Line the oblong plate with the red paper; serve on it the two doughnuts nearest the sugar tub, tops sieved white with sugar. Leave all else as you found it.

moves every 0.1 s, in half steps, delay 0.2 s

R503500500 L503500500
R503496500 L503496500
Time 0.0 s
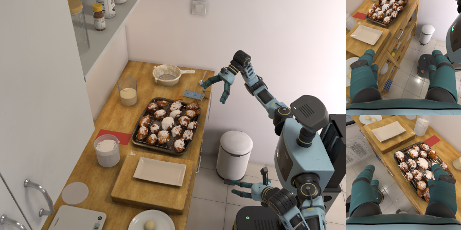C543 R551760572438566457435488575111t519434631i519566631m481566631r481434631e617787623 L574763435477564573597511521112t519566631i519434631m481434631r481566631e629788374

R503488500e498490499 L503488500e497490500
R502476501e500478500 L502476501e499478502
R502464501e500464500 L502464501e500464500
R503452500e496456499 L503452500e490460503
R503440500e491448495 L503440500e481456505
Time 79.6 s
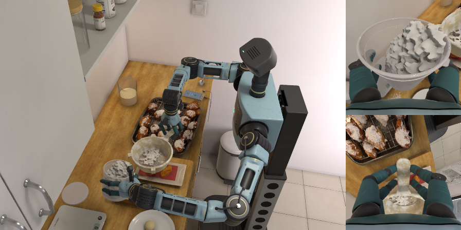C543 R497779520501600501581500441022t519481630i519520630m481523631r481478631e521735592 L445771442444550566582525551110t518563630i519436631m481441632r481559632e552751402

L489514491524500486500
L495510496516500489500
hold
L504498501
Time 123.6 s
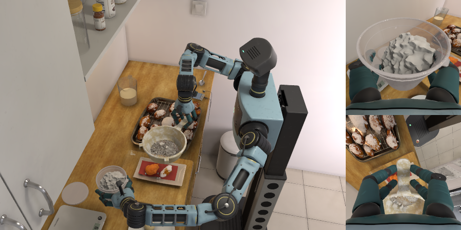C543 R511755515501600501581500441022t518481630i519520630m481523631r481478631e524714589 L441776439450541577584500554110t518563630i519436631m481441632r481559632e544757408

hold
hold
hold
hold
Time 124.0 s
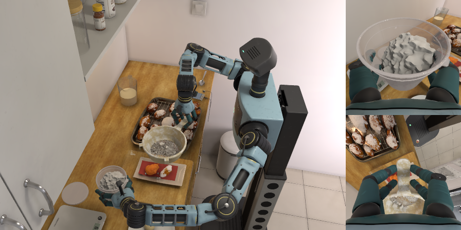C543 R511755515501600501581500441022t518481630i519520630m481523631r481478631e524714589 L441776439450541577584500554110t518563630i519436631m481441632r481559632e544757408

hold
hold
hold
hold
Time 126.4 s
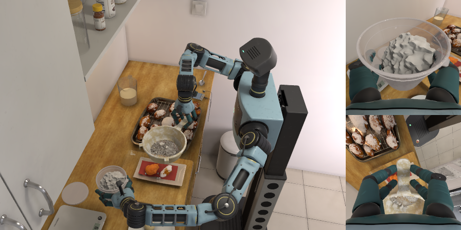C543 R511755515501600501581500441022t518481630i519520630m481523631r481478631e524714589 L441776439450541577584500554110t518563630i519436631m481441632r481559632e544757408

hold
hold
Rt500523490i499461477m499458473r499543472
hold
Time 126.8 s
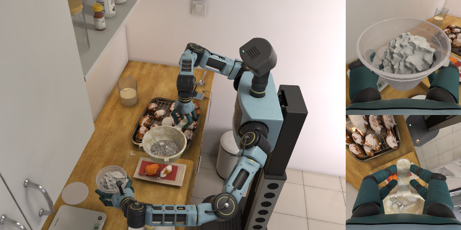C543 R511755515501600501581500441022t518481630i519520630m481523631r481478631e524714589 L441776439450541577584500554110t518563630i519436631m481441632r481559632e544757408

hold
hold
hold
hold
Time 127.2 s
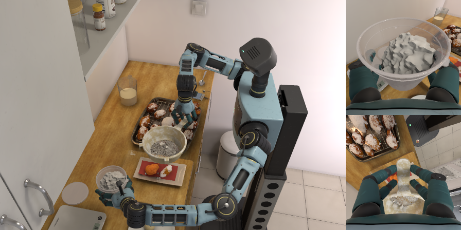C543 R511755515501600501581500441022t518481630i519519630m481523631r481478631e524714589 L441776439450541577584500554110t518563630i519436631m481441632r481559632e544757408

hold
hold
R499506504 L508492503496500502500
R494516508 L511490506492500504500
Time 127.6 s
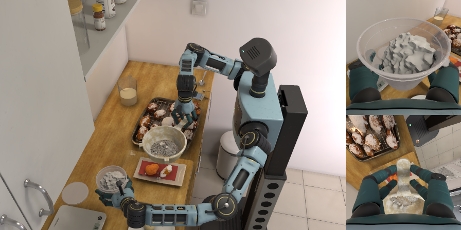C543 R511755515501600501581500441022t518481630i519519630m481523631r481478631e524714589 L441776439450541577584500554110t518563630i519436631m481441632r481559632e544757408

R482536514 L515486509484500511500
R474552518 L520482513478500516500
R463570522 L525476517470500519500
R456580524 L530474521464500523500
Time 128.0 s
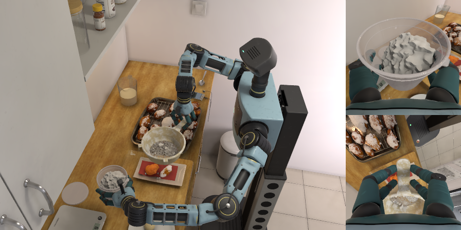C543 R510758515501600501581500441022t518481630i519519630m481523631r481478631e524715589 L441775439450543575584504554110t518563630i519436631m481441632r481559632e546756406

R455582526 L532472525460500525500
R460574522 L533470529460500525500
R471556518 L536464535460502525500
R482538514 L540458544462502526500
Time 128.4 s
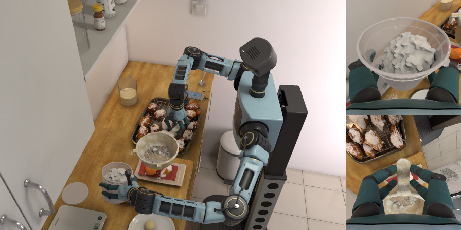C543 R502771518501600501581500441022t518481630i519519630m481523631r481478631e522721592 L445772442443550565582525552110t518563630i519436631m481441632r481559632e553751401

R491518508 L542454553462502526500
L544450560462502526500
R502500504 L543450562460500525500
L542452563460502525500
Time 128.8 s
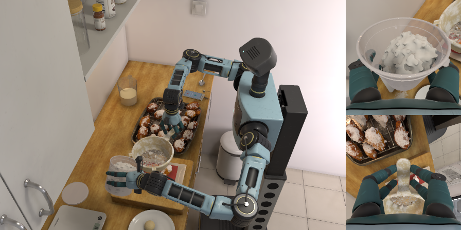C543 R498779521501600501581500441022t518481630i519519630m481523631r481478631e522725593 L450767448436555553577548543110t518563630i519436631m481441632r481559632e559744397

L540462562460500525500
L539470558460502525500
L537480554459500526500
L535486553459502526500
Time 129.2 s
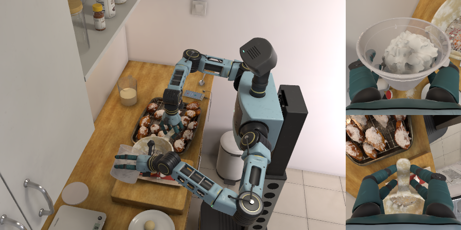C543 R498779521501600501581500441022t518481630i519519630m481523631r481478631e522726593 L457759458428557540569567529110t518563630i519436631m481441632r481559632e561741397

L533490549461500528500
L530492546462500526500
L526492538463500525500
L522492530468500521500
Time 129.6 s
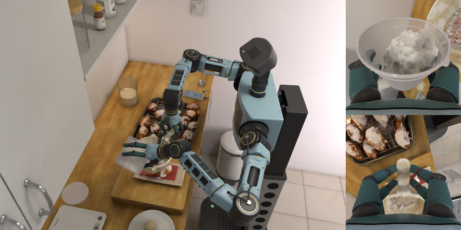C543 R498779521501600501581500441022t518481630i519519630m481523631r481478631e522726593 L462757466420553527558581511110t518563630i519436631m481441632r481559632e559743398

L517492521475500516500
L510492513483500512500
L499494494489500507500
L492496484
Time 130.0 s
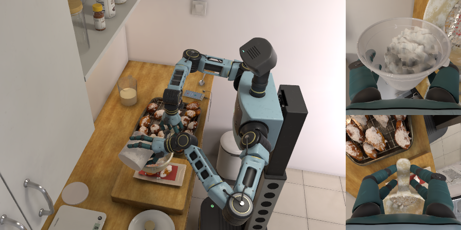C543 R498779521501600501581500441022t518481630i519519630m481523631r481478631e522726593 L465756471413547517547588495110t518563630i519436631m481441632r481559632e555746400

L501496498496500502500
L515496519
L510494513498500503500
L498494493498500503500
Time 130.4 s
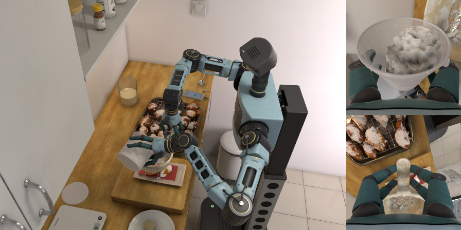C543 R498779521501600501581500441022t518481630i519519630m481523631r481478631e522726593 L464756470412545515544589491110t518563630i519436631m481441632r481559632e554747400

L501494496i500555501m500555494r500445494
L513496513
L508496509498500503500
L496496492496500502500
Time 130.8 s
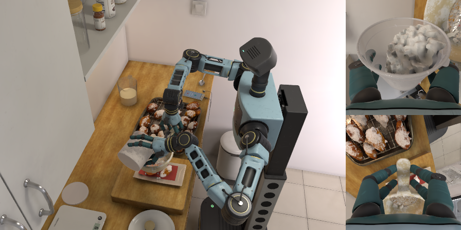C543 R498779521501600501581500441022t518481630i519519630m481523631r481478631e522726593 L464756470412544515543590490110t518563630i519436631m481441632r481560632e555747400

L500494497
L515494517
L518494522499500502500
L510496513
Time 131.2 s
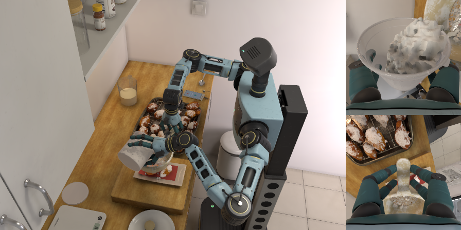C543 R498779521501600501581500441022t518481630i519519630m481523631r481478631e522726593 L464756470411544514543590488110t518563630i519436631m481441632r481560631e554747400

hold
hold
hold
hold
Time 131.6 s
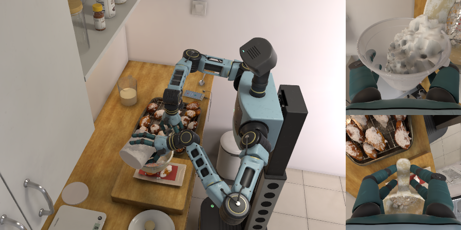C543 R498779521501600501581500441022t518481630i519519630m481523631r481478631e522726593 L466756472411544514543590488110t518563630i519436631m481441632r481560631e553748401

hold
L503496502
L503496502499500502500
hold
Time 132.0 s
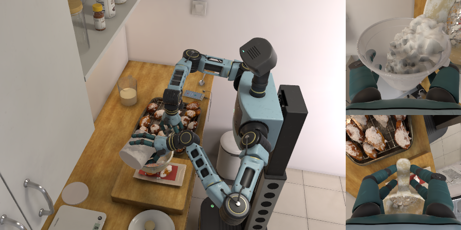C543 R498779521501600501581500441022t518481630i519519630m481523631r481478631e522726593 L466756472411544514543590488110t518563630i519436631m481441632r481560631e553748401

hold
hold
hold
hold
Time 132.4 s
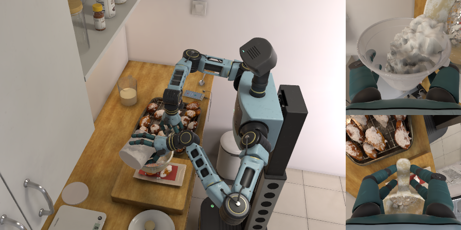C543 R498779521501600501581500441022t518481630i519519630m481523631r481478631e522726593 L466756472411544514542590488110t518563630i519436631m481441632r481560631e553748401

hold
hold
hold
hold
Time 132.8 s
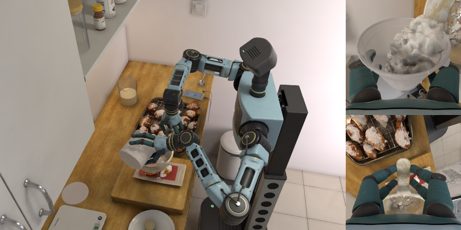C543 R498779521501600501581500441022t518481630i519519630m481523631r481478631e522726593 L466756472411544514542590488110t518563630i519436631m481441632r481560631e553748401

hold
hold
hold
hold
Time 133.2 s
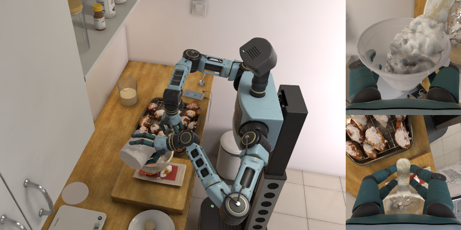C543 R498779521501600501581500441022t518481630i519519630m481523631r481478631e522726593 L466756472411544514542590488110t518563630i519436631m481441632r481560631e553748401

hold
hold
hold
hold
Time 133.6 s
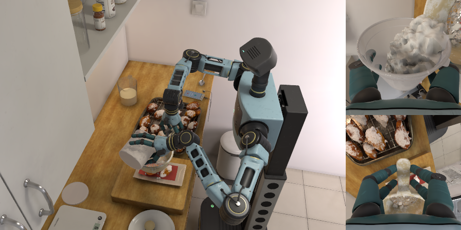C543 R498779521501600501581500441022t518481630i519519630m481523631r481478631e522726593 L466756472411544514542590488110t518563630i519436631m481441632r481560631e553748401

hold
hold
hold
hold
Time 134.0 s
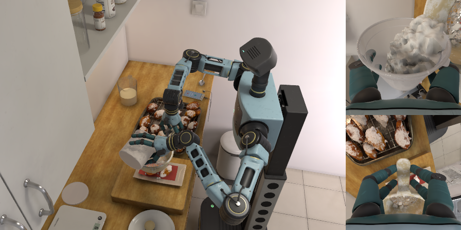C543 R498779521501600501581500441022t518481630i519519630m481523631r481478631e522726593 L466756472411544514542590488110t518563630i519436631m481441632r481560631e553748401

hold
hold
hold
hold
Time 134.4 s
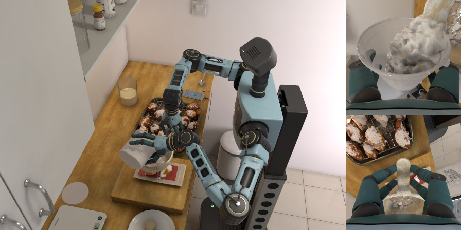C543 R498779521501600501581500441022t518481630i519519630m481523631r481478631e522726593 L466756472411544514542590488110t518563630i519436631m481441632r481560631e553748401

Ri499461477m499458473r499543473
hold
hold
hold
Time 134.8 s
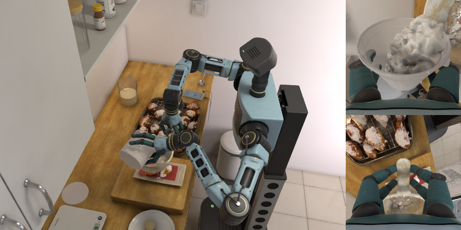C543 R498779521501600501581500441022t518481630i519519630m481523631r481478631e522726593 L466756472411544514542590488110t518563630i519436631m481441632r481560631e553748401

hold
hold
hold
hold
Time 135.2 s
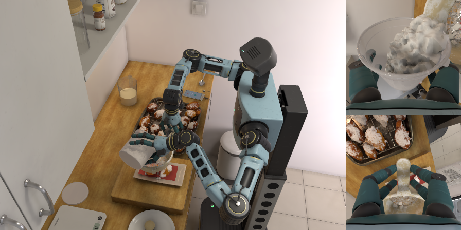C543 R498779521501600501581500441022t518481630i519519630m481523631r481478631e522726593 L466756472411544514542590488110t518563630i519436631m481441632r481560631e553748401

hold
hold
hold
hold
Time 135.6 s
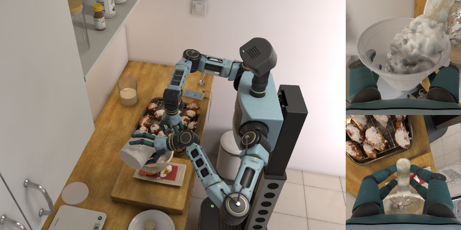C543 R498779521501600501581500441022t518481630i519519630m481523631r481478631e522726593 L466756472411544514542590488110t518563630i519436631m481441632r481560631e553748401

hold
hold
hold
hold
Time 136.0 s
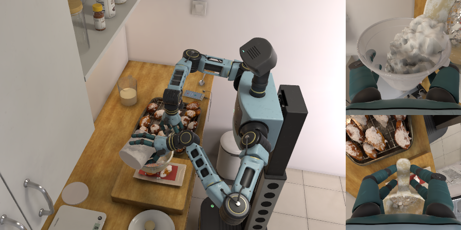C543 R498779521501600501581500441022t518481630i519519630m481523631r481478631e522726593 L466756472411544514542590488110t518563630i519436631m481441632r481560631e553748401

hold
hold
hold
hold
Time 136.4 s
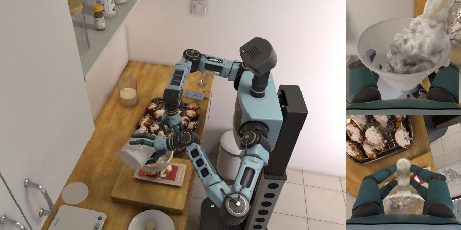C543 R498779521501600501581500441022t518481630i519519630m481523631r481478631e522726593 L466756472411544514542590488110t518563630i519436631m481441632r481560631e553748401

hold
hold
hold
L494496488499500502500
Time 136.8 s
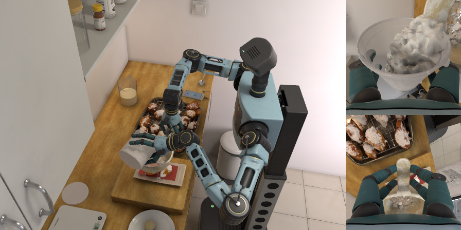C543 R498779521501600501581500441022t518481630i519519630m481523631r481478631e522726593 L466756472411544514542590488110t518563630i519436631m481441632r481560631e553748401

L490494480498500503500
L504494501495500504500
L522494527
L514494518496500502500
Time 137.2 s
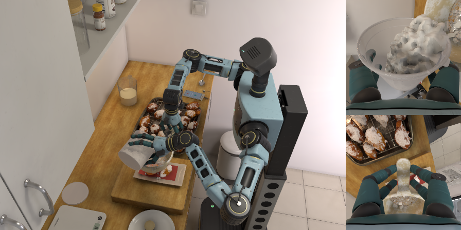C543 R498779521501600501581500441022t518481630i519519630m481523631r481478631e522726593 L465756471411543514542590487110t518563630i519436631m481441632r481560631e554747400

L495494491496500502500
L498494496495500504500
L516494518
Rt501523491i499461477m499458473r499543473 L511496511
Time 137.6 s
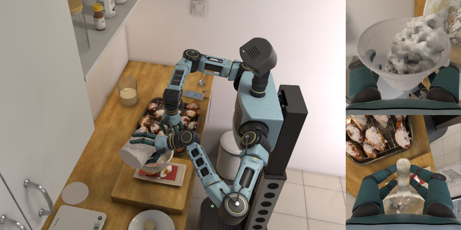C543 R498779521501600501581500441022t518481630i519519630m481523631r481478631e522726593 L465755472411543513541590485110t518563630i519436631m481441632r481560631e552748401

Ri499461477m499458473r499543473 L494496488
Ri499461477m499458473r499543473 L498496493499500502500
L518496522
L527496537
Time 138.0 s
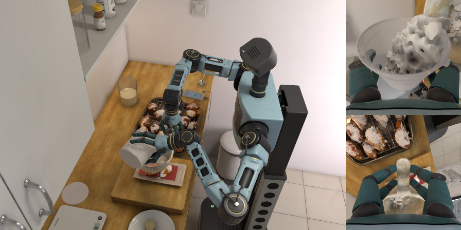C543 R498779521501600501581500441022t519481630i519519630m481523630r481478631e522726593 L466755472410542512540590484110t518563630i519436631m481441632r481560631e552749401

hold
hold
L505496504
hold
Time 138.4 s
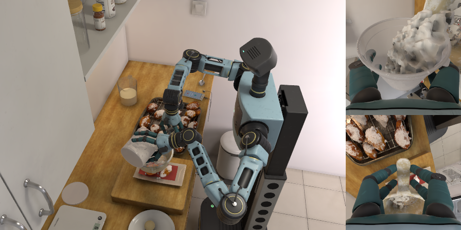C543 R498779521501600501581500441022t519481630i519519630m481523630r481478631e522726593 L468755475410542512540590484110t518563630i519436631m481441632r481560631e550750402

hold
hold
hold
hold
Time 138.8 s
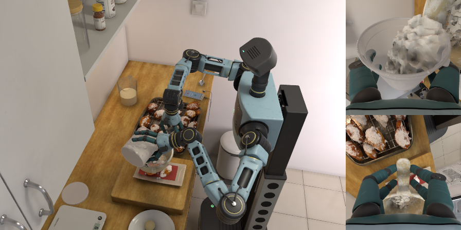C543 R498779521501600501581500441022t519481630i519519630m481523630r481478631e522726593 L468755475410542512540590484110t518563630i519436631m481441632r481560631e550750402

hold
hold
hold
hold
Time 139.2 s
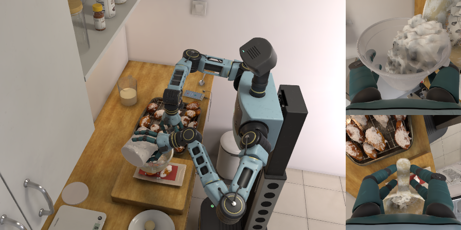C543 R498779521501600501581500441022t519481630i519519630m481523630r481478631e522726593 L468755475410542512540590484110t518563630i519436631m481441632r481560631e550750402

hold
hold
hold
L503496500503500500500
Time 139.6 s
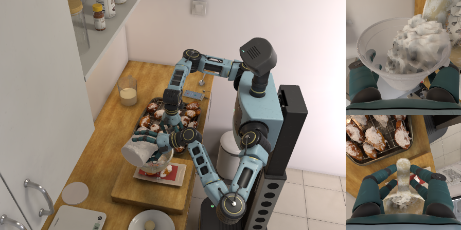C543 R498779521501600501581500441022t519481630i519519630m481523630r481478631e522726593 L468755475410542512540590484110t518563630i519436631m481441632r481560631e550750402

L501498496508500496500
L497500490515500491500
L494502485521500486500
L489504479529500482500
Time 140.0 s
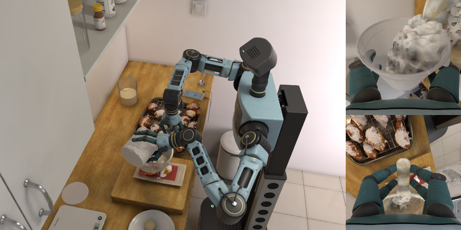C543 R498779521501600501581500441022t519481630i519519630m481523630r481478631e522726593 L467755475410542513541590485110t518563630i519436631m481441632r481560631e551750402

L485502471534500479500
L481502465538500477500
L480500461538500477500
L476500459538500477500
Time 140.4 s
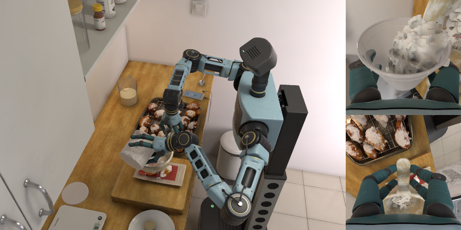C543 R498779521501600501581500441022t519481630i519519630m481523630r481478631e522726593 L465757472415549520549587499110t518563630i519436631m481441632r481560631e555747400

L474500455538500477500
L471504452538500477500
L471510449538500477500
L471520447538500477500
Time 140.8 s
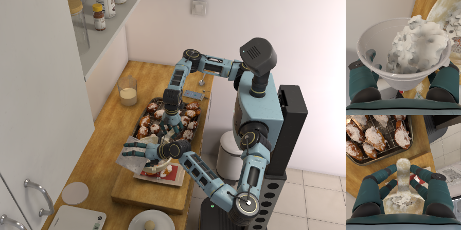C543 R498779521501600501581500441022t519481630i519519630m481523630r481478631e522726593 L460758464424555533563575520110t518563630i519436631m481441632r481560631e560742397

L469530443538498477500
L467536441538498477500
L466540443538498477500
L468538447538500477500
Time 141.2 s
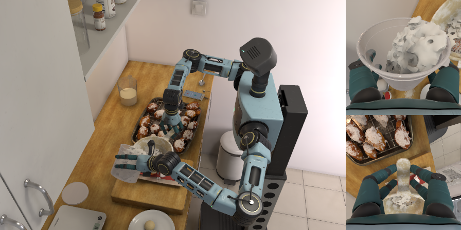C543 R498779521501600501581500441022t519481630i519519630m481523630r481478631e522726593 L456761456431557545572561533110t518563630i519436631m481441632r481560631e561741397

L468536453538500477500
L471530459538498477500
L472526468538498477500
L474522475538498477500
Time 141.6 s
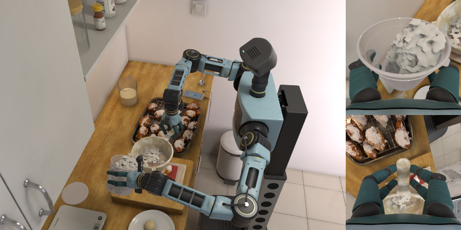C543 R498779521501600501581500441022t519481630i519519630m481523630r481478631e522726593 L449768447439554557579542545110t518563630i519436631m481441632r481560631e558746398

L476518479538500477500
L476516482534500479500
L481514485530500481500
L486510489524498486500
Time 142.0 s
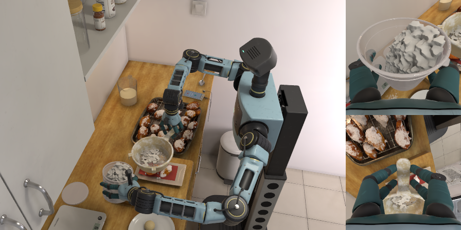C543 R498779521501600501581500441022t519481630i519519630m481523630r481478631e522726593 L444773441447547570583516553110t518563630i519436631m481441632r481560631e549755404

L492504494517498491500
hold
hold
hold
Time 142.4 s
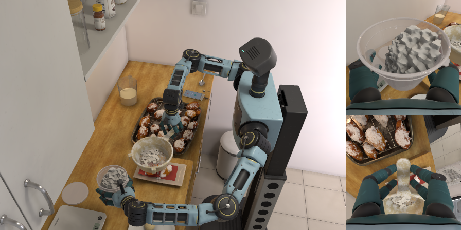C543 R497779521501600501581500441022t519481630i519519630m481523630r481478631e522725593 L441775439450542576584502554110t518563630i519436631m481441632r481560631e545757407

L503496502500500500500
hold
hold
hold
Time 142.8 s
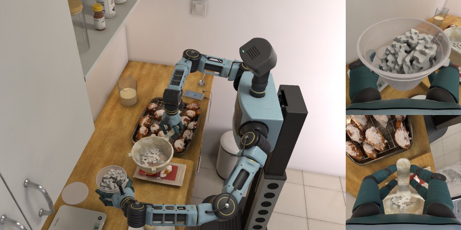C543 R498779521501600501581500441022t519481630i519519630m481523630r481478631e522725593 L441776439450541577584500554110t518563630i519436631m481441632r481560631e545757408

hold
L506494502
hold
hold
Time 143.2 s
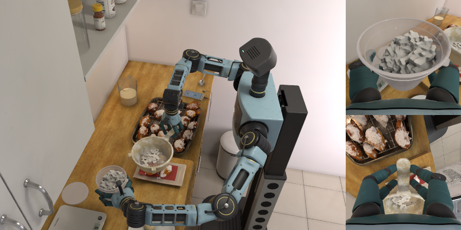C543 R498779521501600501581500441022t519481630i519519630m481523630r481478631e522726593 L441776439450541577584500554110t518563630i519436631m481441632r481560631e544757408

hold
hold
hold
Rt499523490
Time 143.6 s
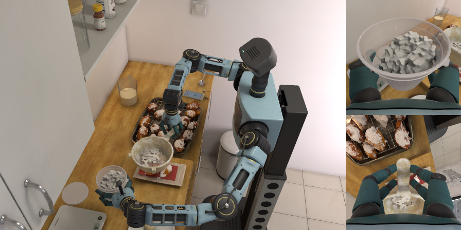C543 R498779521501600501581500441022t519481630i519519630m481523630r481478631e522726593 L441776439450541577584500554110t518563630i519436631m481441632r481560631e544757408

R507458501
R518360496
R530350491e515422484
R537508488e502484494
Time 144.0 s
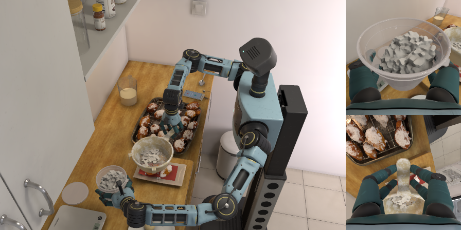C543 R498778521501600501581500441022t518481630i519519630m481523630r481478631e522725593 L441776439450541577584500554110t518563630i519436631m481441632r481560631e544757408

R543614488
R539508490
R537402491
R539494490
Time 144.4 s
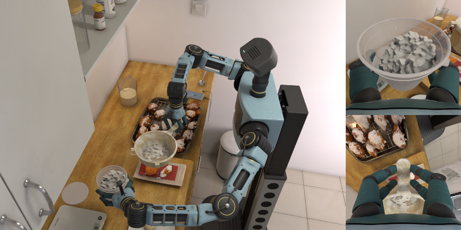C543 R503772519500600502581501441022t518481630i519519630m481523630r481478631e523720592 L441775439450541577584500554110t518563630i519436631m481441632r481560631e544757408

R547596488
R544502489
R536400490
R525494494
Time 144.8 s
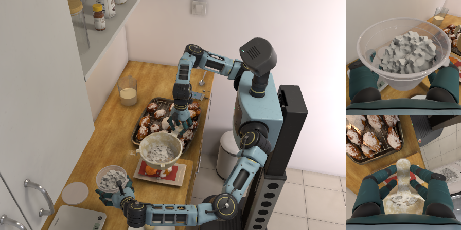C543 R509775516500600502581501441022t518481630i519519630m481523630r481478631e523720591 L441775439450541577584500554110t518563630i519436631m481441632r481560631e544757408

R521596499
R510502503
R506400505
R505494504
